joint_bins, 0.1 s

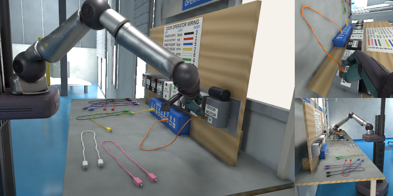R joints 39 57 -2 62 -117 -71 7, 666 -271 176, 72 -2 -69, 2 100 0, 4, tips 15 32 124, 16 58 125, 7 45 64, -10 42 56, -22 41 51. Torso joints 720. Base. Camera 227 -926 392, 32 92 -21, 95 -31 6

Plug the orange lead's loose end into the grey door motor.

128 128 128 128 128 128 128 0 128 128 128 128 128 128 128 128 128 128 128 128 128 128 128 128 128 128 128
